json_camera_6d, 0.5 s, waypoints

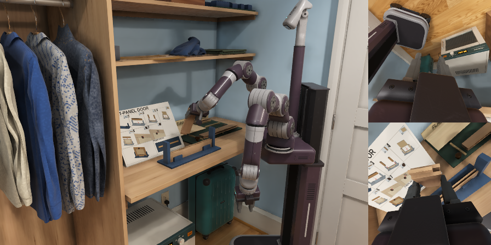R 41 -31 1580, -38 34 86, 92 17 34, 49. L 261 370 1236, 3 82 58, -100 8 -5, 40. Base. Camera 1514, -1 -96 -28
{"right": {"position": [0.041, -0.031, 1.580], "rotation": [0.029, -0.924, 0.382, 0.925, 0.170, 0.341], "gripper": 0.049}, "left": {"position": [0.261, 0.370, 1.236], "rotation": [0.089, 0.572, -0.815, -0.995, 0.079, -0.053], "gripper": 0.040}, "base": [0.000, 0.000, 0.000]}

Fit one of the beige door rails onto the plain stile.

{"right": {"position": [-0.022, 0.019, 1.506], "rotation": [-0.446, -0.836, 0.320, 0.761, -0.167, 0.627], "gripper": 0.039}, "left": {"position": [0.261, 0.370, 1.236], "rotation": [0.089, 0.573, -0.815, -0.995, 0.079, -0.053], "gripper": 0.040}, "base": [0.000, 0.000, 0.000]}
